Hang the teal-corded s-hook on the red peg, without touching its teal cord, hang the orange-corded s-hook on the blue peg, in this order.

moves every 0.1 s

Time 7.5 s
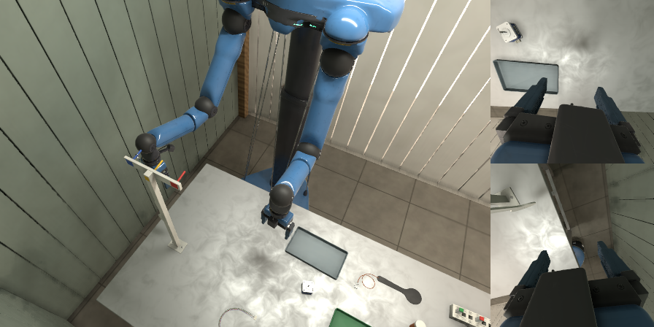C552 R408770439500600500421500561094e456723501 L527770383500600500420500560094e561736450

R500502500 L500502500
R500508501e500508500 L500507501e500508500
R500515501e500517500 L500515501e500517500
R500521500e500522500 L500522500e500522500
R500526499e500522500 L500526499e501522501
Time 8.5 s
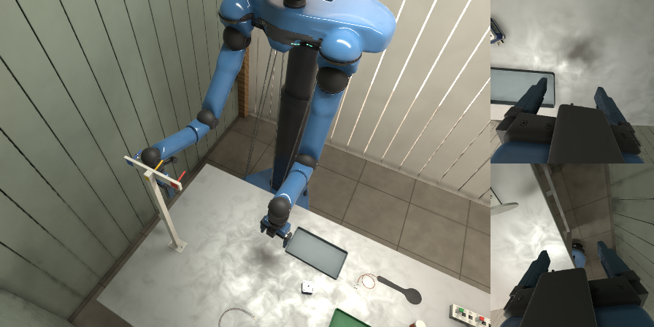C552 R407790439500600500421500561094e456741501 L527790383500600500420500560094e562753451

R500519500e500520500 L500519500e500520500
R500517500e500520500 L500517500e500520500
R501511500e500518499 L500512500e499518498
R500504500
hold
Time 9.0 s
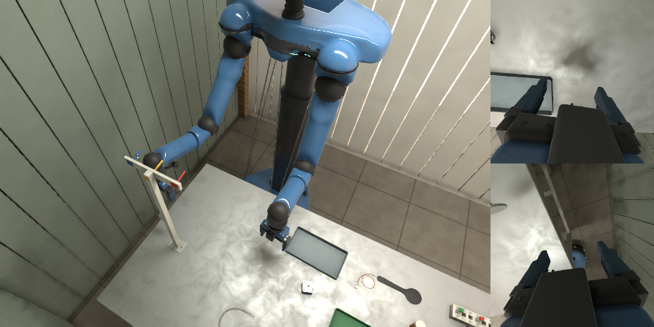C552 R407796438500600500421500561094e456750501 L527796382500600500420500560094e561762450

hold
L501501501
hold
R501498500499500501494 L502500499500500500496
R501489498496500503500 L507498496
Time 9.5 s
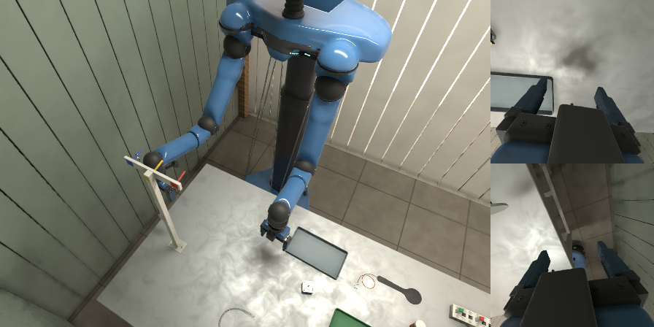C552 R408795438499600499421500561094e457750501 L528796382500600500420500561094e562762450

R502477496493499505489 L513496493499500501492
R503465494489499508500 L521494489498500502500
R504457493486499510491 L528493486497499502497
R504454492485499511500 L531492483
R503454491485498511494 L533493482498500501496
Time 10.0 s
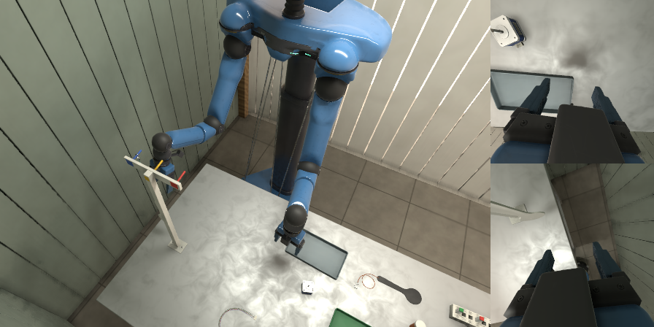C552 R409774435482595475419500559072e462754506 L541793375497600497420500560079e565762448

R503454490485498511500 L533494481497500501500
R503454491485499511494 L533495482498499501496
R503453491485499511500 L534496482499499501500
R504453490485498511495 L534497482498499501496
R504454490484498510500 L534499482
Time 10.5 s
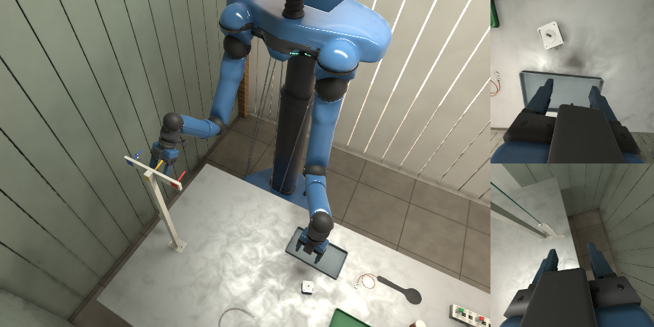C552 R411748429465579449417500556060e465756508 L560791364494600493419499559071e571761443

R504454491484499510494 L534501482499500500496
R504454491484499510500 L534503482
R504454490484498511494 L535504483500499499496
R504454490484498511500 L535505483501499499500
R504454490484498510495 L534507484501499499497
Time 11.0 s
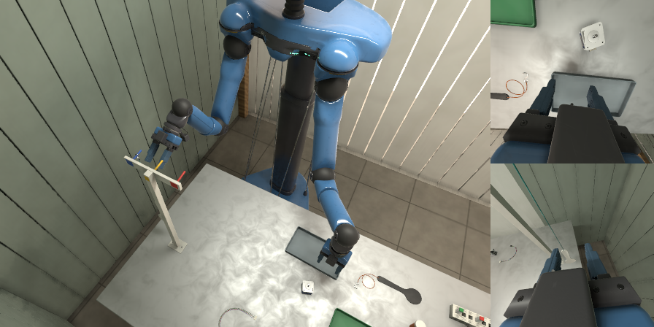C552 R413723424454552428416500554043e466757507 L579793355495600494419499558060e577757436

R504453490484498510500 L534508484501500498500
R505454490484498510494 L534509484501500498496
R505455491484498510500 L533511484502499498500
R505455491484498510494 L532513486502499498496
R505456491484498509500 L530512487502500498500
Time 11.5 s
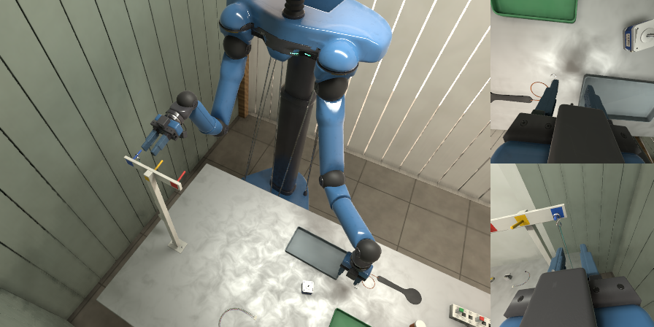C552 R416698419450519415414500551031e466755504 L597799346498600498418499558052e584751427

R505459492485498508500 L526511489502500498500
R504469494488499507500 L518508492
R503481496492499505500 L511505495501500499500
R501490498 L506502498
R500495500498500501500 L502500499
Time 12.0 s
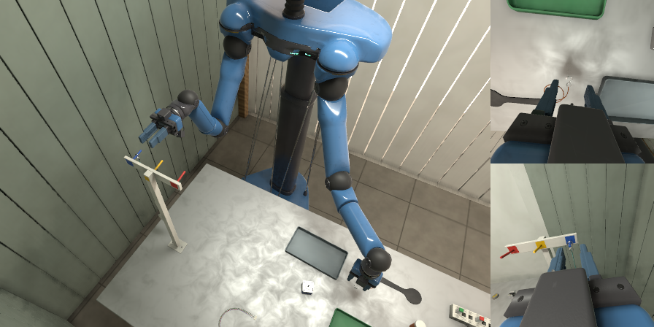C552 R418685416451501413413500549031e466754502 L605803343499600500418499558052e588746421

hold
L500500500
hold
hold
R498501494 L503506501500500500479
R497502488 L505513502
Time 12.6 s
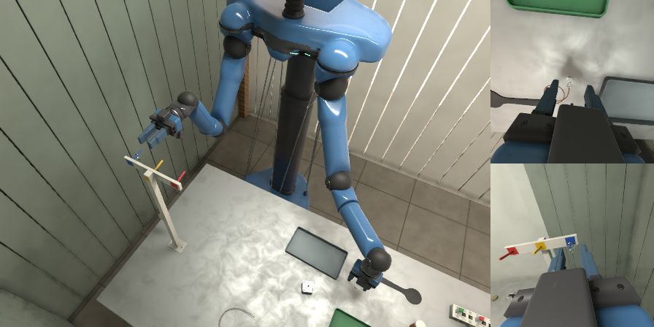C552 R417685415451500413413500549031e466754502 L606805343500600500418499558052e588746421

R496503485 L505515501
R496502486 L505513501
R496501488 L503509501499500499500
R496500490 L501506501
R495500491 L500505500
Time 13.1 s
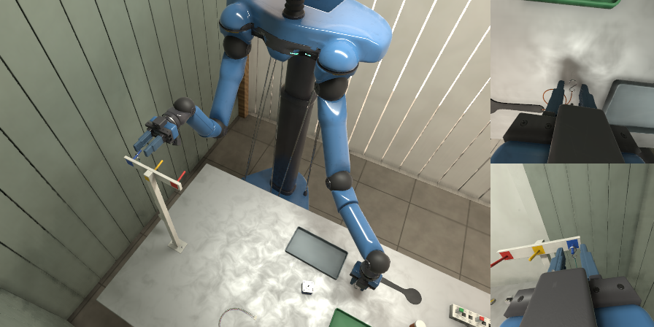C552 R415686407451500413413500549031e466752499 L607811343500600500418500558031e589746421

R494500491 L500505500
R495500491 L500505500
R496500492 L500505500
R498500495
hold
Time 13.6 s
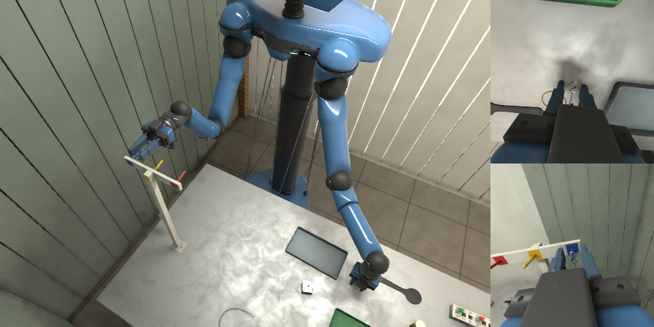C552 R413686404451500413413500549031e464750497 L607812343500600500418500558031e589746421

hold
hold
hold
R500500500500500500469 L500503500500500500469
hold
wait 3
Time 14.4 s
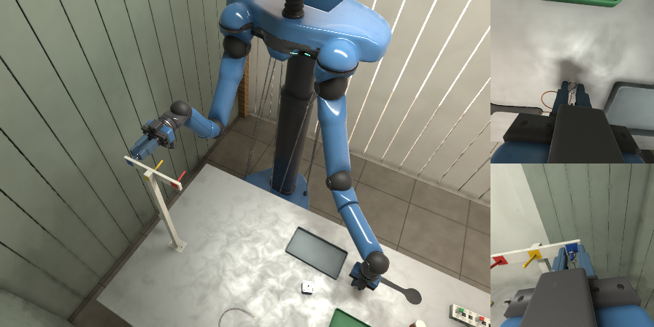C552 R412686404451500413413500549016e464751497 L607812343500600500418500558015e589746421

hold
hold
hold
hold
hold
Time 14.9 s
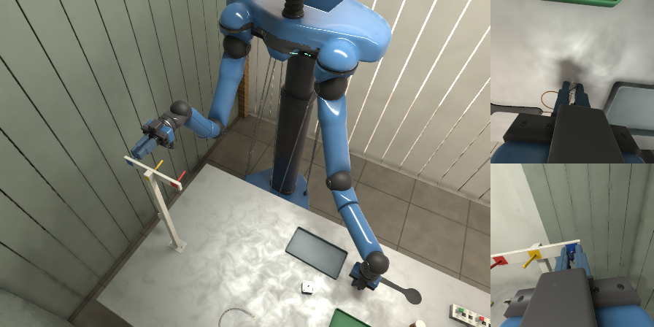C552 R412686404451500413413500549015e464750497 L607812344500600500418500558014e589746421

hold
hold
R501500498
hold
hold
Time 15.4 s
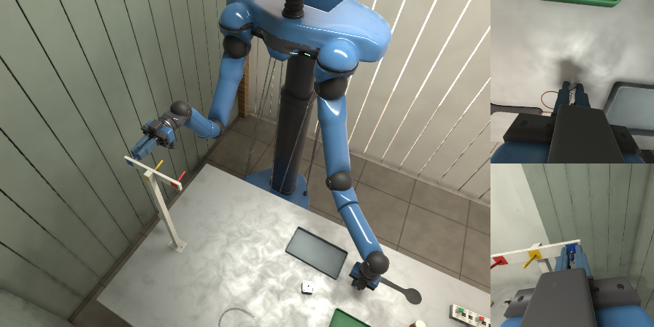C552 R412686404451500413413500549015e464750497 L607812344500600500418500558014e589746421

hold
hold
hold
hold
R503498502 L502492500
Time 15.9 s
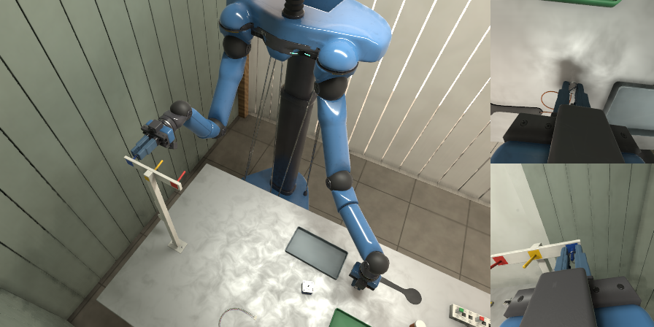C552 R412686404451500413413500549015e464750497 L607812344500600500418500558014e589746421

R505496505 L503481499498500500500
R506496508 L506473498495500503500
R505497510 L510470498492500506500
R505498509 L514466498489499508500
R505498509 L517463497486499510500
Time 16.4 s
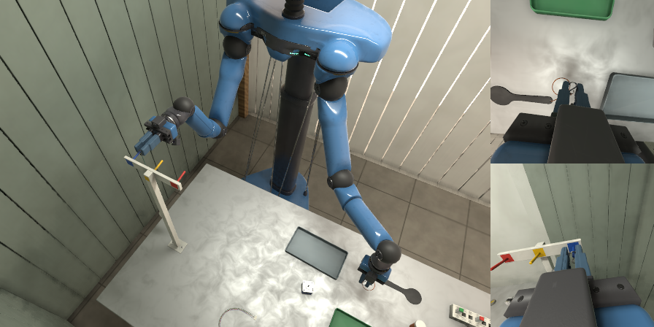C552 R415685407451500413413500549015e465751498 L611798342493599488418501557014e592749425

R505499508 L519461495485499511500
R505499507 L519461495485499511500
R508499505 L519460496485499511500
R512498503 L519460496484499510500
R517498497 L519459496484499510500
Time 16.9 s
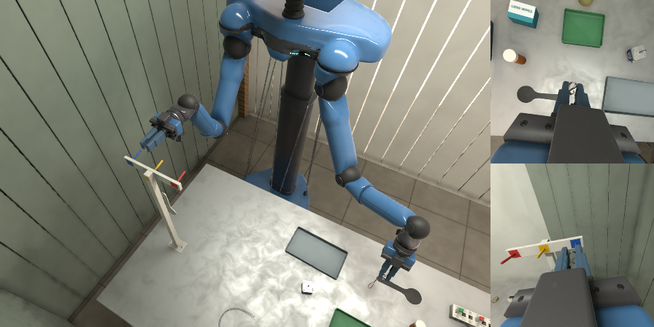C552 R419684411451500413413500549015e467753499 L621778340476590463417501556014e601750430

R521499491 L519459496485499511500
R524499487 L519459495485498511500
R526500485 L519459495484498510500
R526500485 L519459496484499510500
R526499486 L519459497484499510500
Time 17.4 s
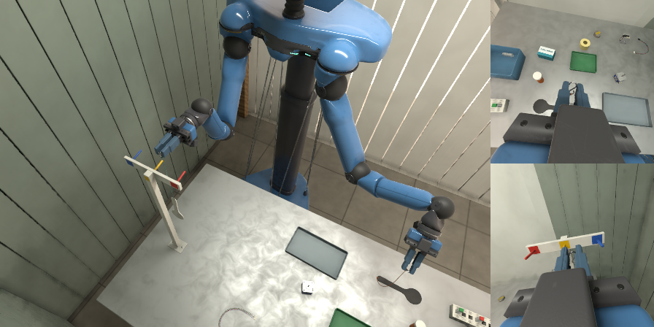C552 R432684404451500413413500549015e474752495 L632753338460566436415500553014e611747433

R526499486 L520458498484499510500
R526500486 L520457497484499510500
R526500484 L520458497484499509500
R526500483 L520458498484499509500
R523500484 L520458498484499510500
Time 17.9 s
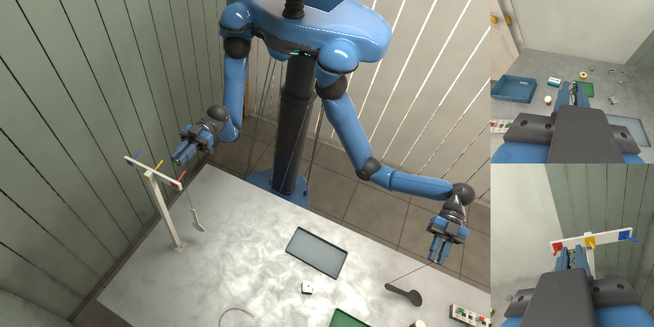C552 R447684395451500413413500549015e482750491 L643730336452536420414501551014e620743434

R520500486 L521457498484498510500
R515501489 L520457499484498509500
R509500492 L519459499485499508500
R504499496 L515468499488499507500
L510479500491499505500
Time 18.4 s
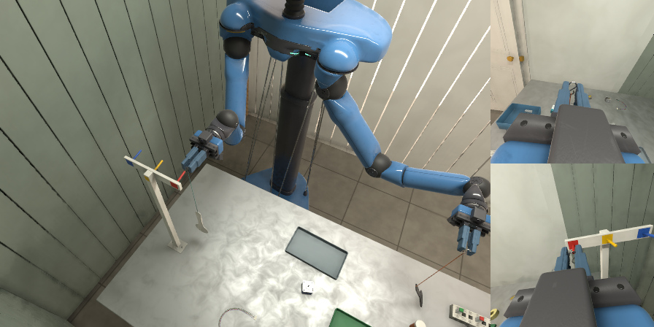C552 R454684390451500413413500549015e486749488 L654708335451505413413500549014e627737434

R500500500 L505489500
hold
hold
R500500500
hold
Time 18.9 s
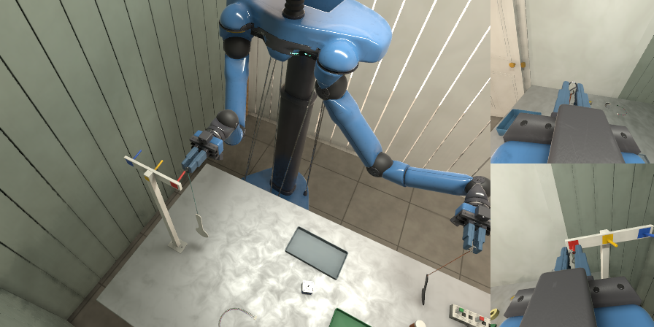C552 R454684389451500413413500549015e486749488 L655706335451500413413500549014e628737434

hold
R499500501
R499499502
hold
hold
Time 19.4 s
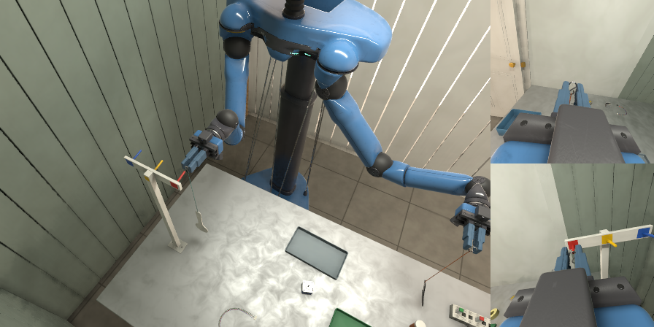C552 R454684390451500413413500549015e486749488 L655706335451500413413500549014e628737434

hold
hold
hold
hold
hold
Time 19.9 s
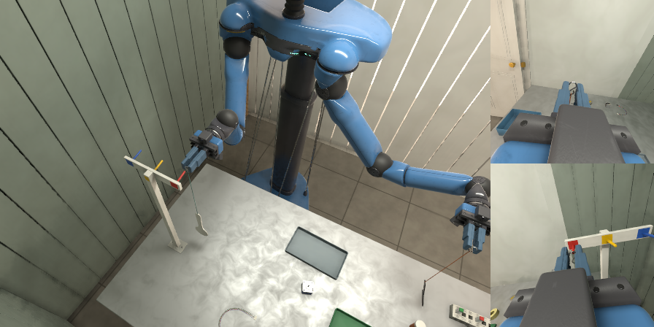C552 R454684390451500413413500549015e486749488 L655706335451500413413500549014e628737434

hold
hold
hold
hold
hold
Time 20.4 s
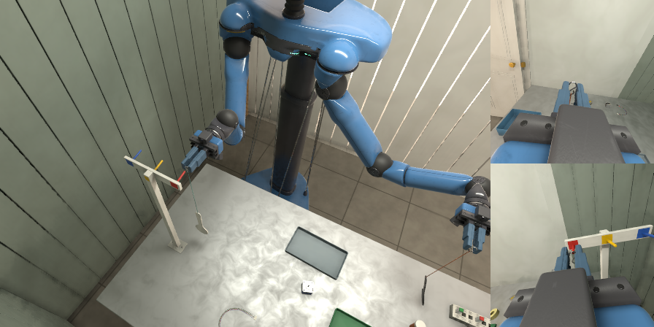C552 R454684390451500413413500549015e486749488 L655706335451500413413500549014e628737434

hold
hold
hold
hold
hold
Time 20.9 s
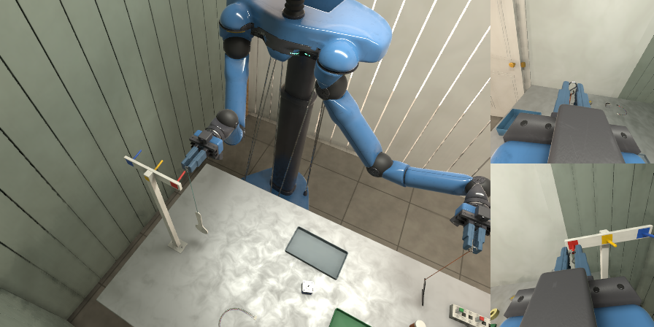C552 R454684390451500413413500549015e486749488 L655706335451500413413500549014e628737434

hold
hold
hold
hold
hold
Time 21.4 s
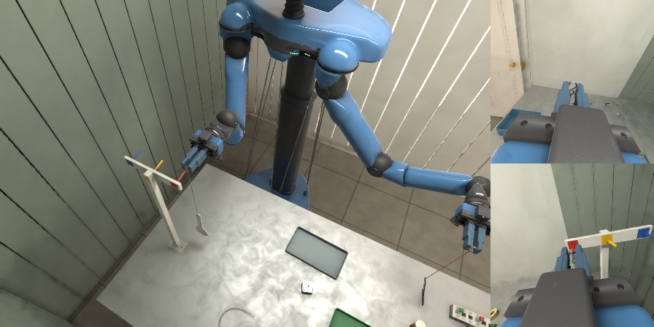C552 R454684390451500413413500549015e486749488 L655706335451500413413500549014e628737434

hold
R498501498
R496501495
R496501494
R496501494
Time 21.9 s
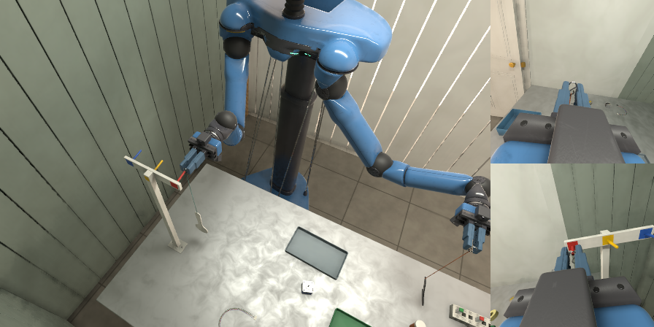C552 R453685388451500413413500549015e485748488 L655706335451500413413500549014e628737434

R497501495
R497501495
R497501494
R496500494
R496500494
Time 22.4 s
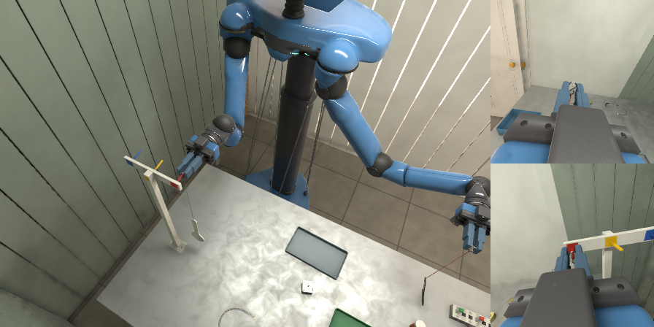C552 R451685385451500413413500549015e484747486 L655706335451500413413500549014e628737434

R497501494
R497502495
R497503495
hold
R499500500
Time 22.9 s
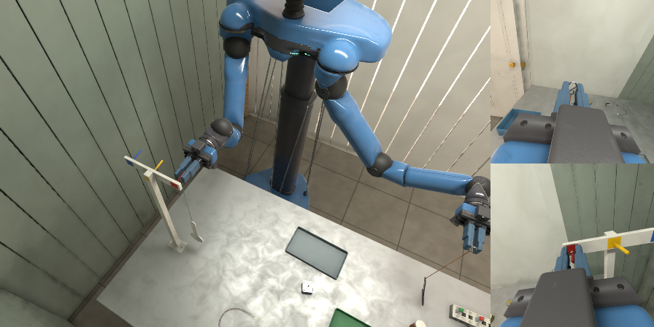C552 R449686382451500413413500549015e484746486 L655706335451500413413500549014e628737434

hold
hold
R500500500500500500522
hold
hold
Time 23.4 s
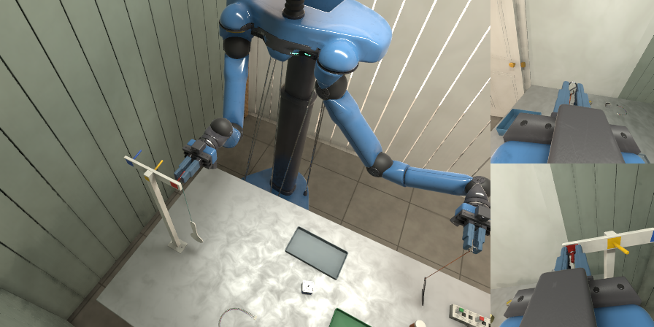C552 R449686382451500413413500549015e484746486 L655706335451500413413500549014e628737434

hold
hold
hold
hold
hold
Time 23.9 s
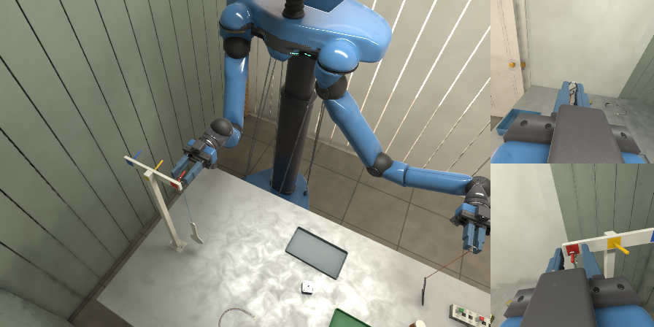C552 R449686382451500413413500549037e484746485 L655706335451500413413500549014e628737434

hold
hold
R505499511 L497479501
R511498521 L493458502
R512497529 L488450503499501500500
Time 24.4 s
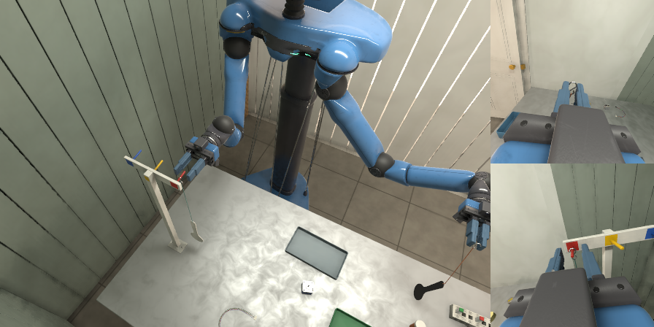C552 R451686386451500413413500549037e485748488 L654697335451501413413500549014e629734432

R506498533 L484455504498502501500
R486499532 L478473505499502501500
R465500528500500500512 L472491506499502501500
R454501526 L466499506499503501500
R452500526500500499524 L460499506499504500500
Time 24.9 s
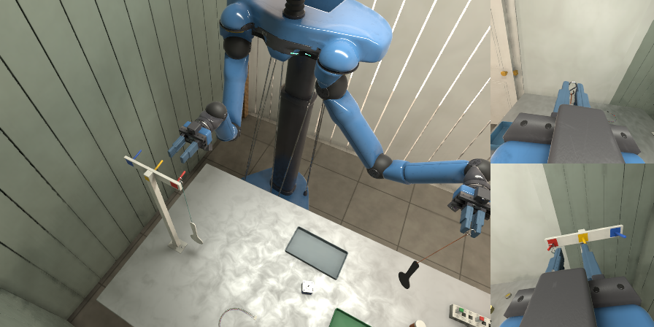C552 R441686403451500413413500549037e479753496 L641685338448498415415500552014e626736431

R452500526 L456499508498504500500
R453500526500500500535 L452500510498505501500
R454500527 L446499512498505502500
R454500527500500500518 L441499512498506501500
R453501526 L437499512498506501500
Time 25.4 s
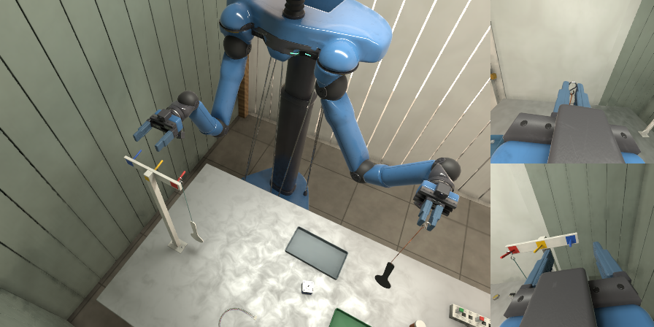C552 R415686417451500413413500549085e465754503 L613685343441495419419500559014e613746433

R452501525500501500510 L435499513498506501500
R453500526 L434499514498506502500
R454500526500500500500 L434499514498506502500
R455500526 L434499515498507502500
R457500525 L435499517498507502500
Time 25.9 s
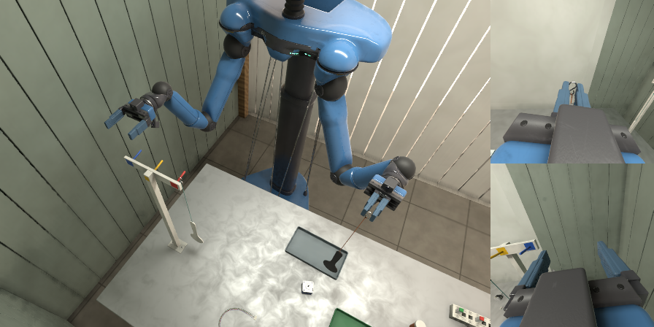C552 R390686431451500413413500549094e452753511 L576684351433490427426500567014e595755436

R466500519 L436499518498507502500
R476499513 L436499520498507502500
R488500507 L438499522498507502500
L439499524497508503500
L440499527497508503500
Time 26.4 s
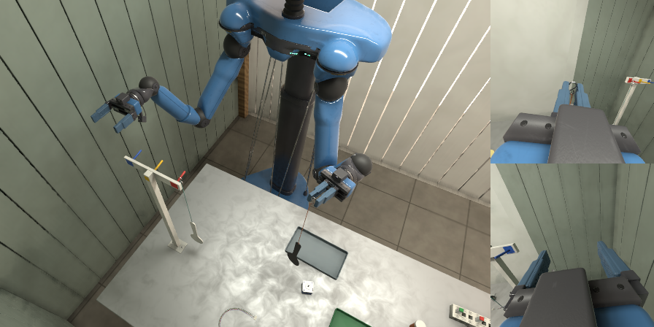C552 R378687438451500413413500549094e446751515 L541684362424484437436500577014e580760443

L441499529497508503500
L441498532497509504500
L441498534497509504500
L442499534498509504500
L443499535498508503500
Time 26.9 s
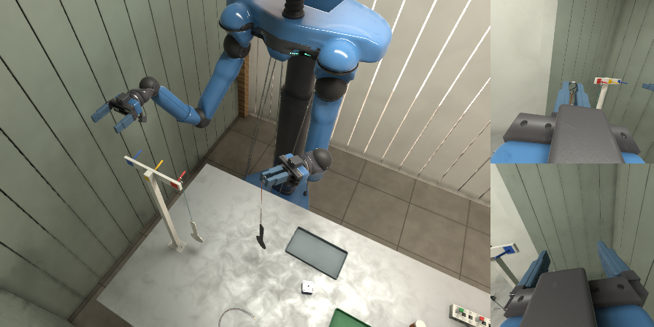C552 R378687437451500413413500549094e446751515 L508683380417476450448500586014e568764453

L444499534498506503500
L445499533499504502500
L445500530499502501500
L445500527500500500500
L445500525501497499500
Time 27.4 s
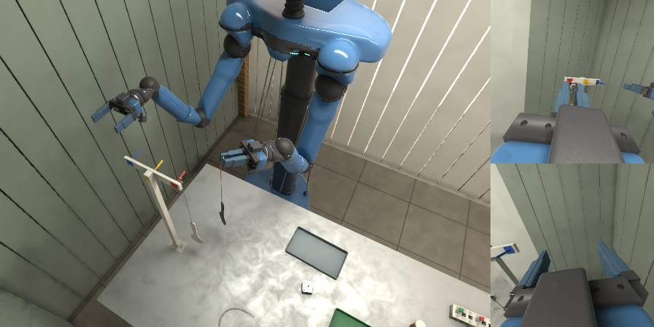C552 R379686437451500413413500549094e446751515 L477683397415472455453500589014e558764459

L445500522501494498500
L445501519502492496500
L446501516503490495500
L449501512503487495500
L452502510504486495500
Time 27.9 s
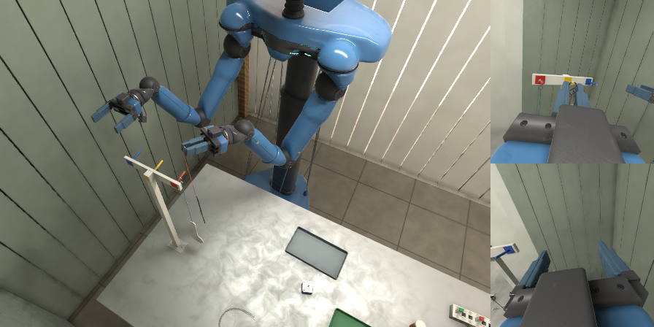C552 R378687437451500413413500549094e446751515 L447683407422480440439500579014e538758462

L456502508505486494500
L461502506505485494500
L466503504505486495500
L470504503505488496500
L475505503505489497500
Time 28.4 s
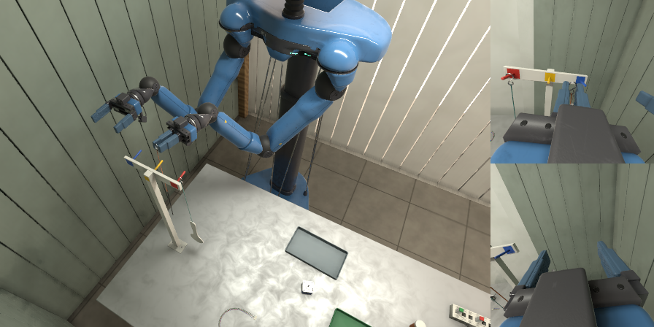C552 R378687438451500413413500549094e446751515 L426685410439492421421500561014e518746467

L479505503504491497500
L484505502503493498500
L488505502502494499500
L491503502502496499500
L494501501
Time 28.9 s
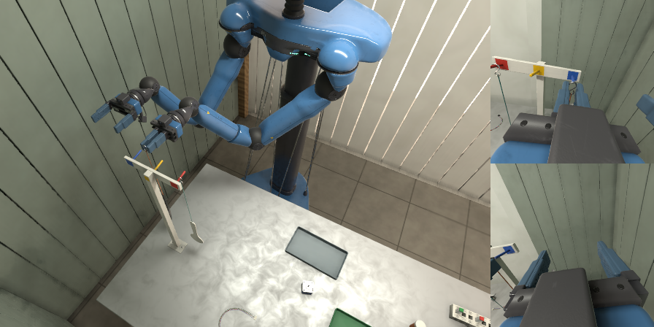C552 R378687437451500413413500549094e446751515 L418688412450499413413500550014e509738470

hold
L500500500500500500500
hold
hold
hold
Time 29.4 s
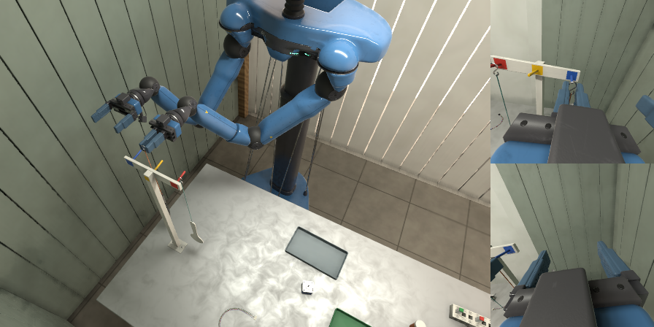C552 R378687437451500413413500549094e446751515 L417688412451499413413500549014e508738470

hold
hold
hold
hold
hold
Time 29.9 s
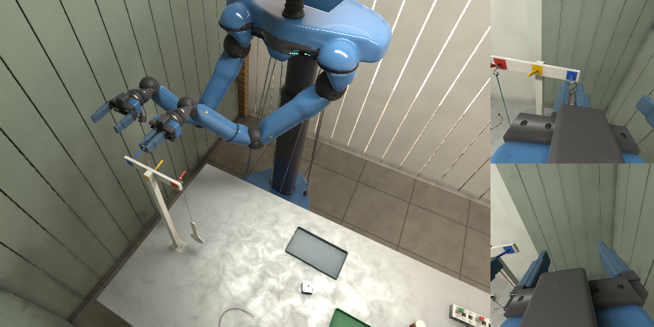C552 R378687437451500413413500549094e446751515 L417688412451499413413500549014e508738470

hold
hold
hold
hold
hold
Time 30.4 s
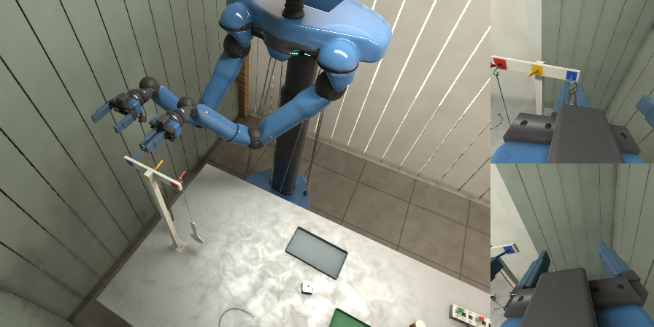C552 R378687437451500413413500549094e446751515 L417688412451499413413500549014e508738470

hold
hold
hold
hold
hold
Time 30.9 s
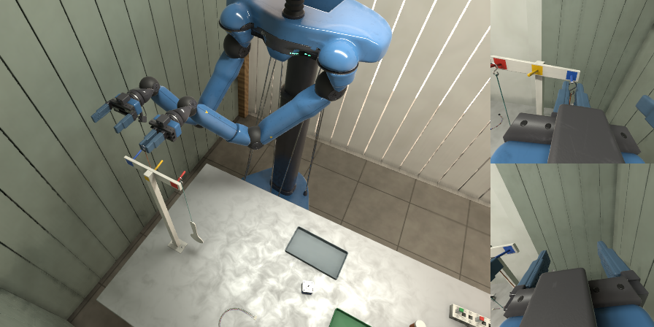C552 R378687437451500413413500549094e446751515 L417688412451499413413500549014e508738470

hold
hold
hold
L499500497
L498500494
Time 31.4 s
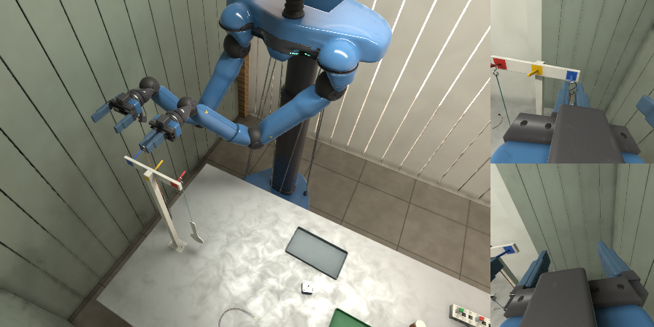C552 R378687438451500413413500549094e446751515 L417688411451499413413500549014e508738470

L498500493
L498500493
L497500494
L497500495
L497500495
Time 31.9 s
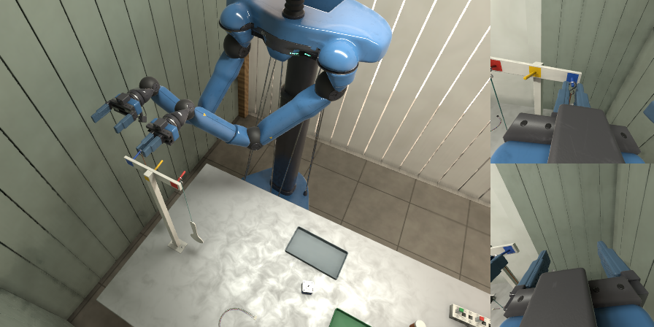C552 R378687437451500413413500549094e446751515 L415688408451499413413500549014e508736468

L497501494
L497501493
L497501493
L497502494
L497502495
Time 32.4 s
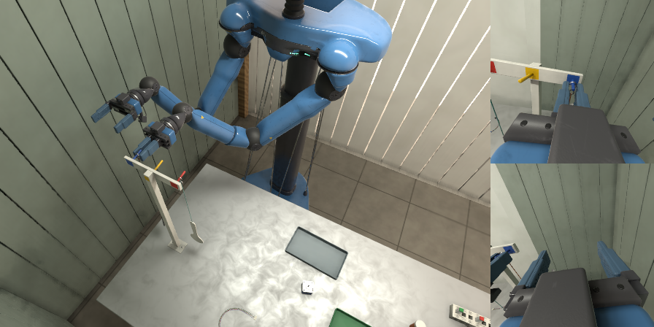C552 R378687437451500413413500549094e446751515 L413689404451499413413500549014e507735466

L498501497
hold
hold
hold
hold
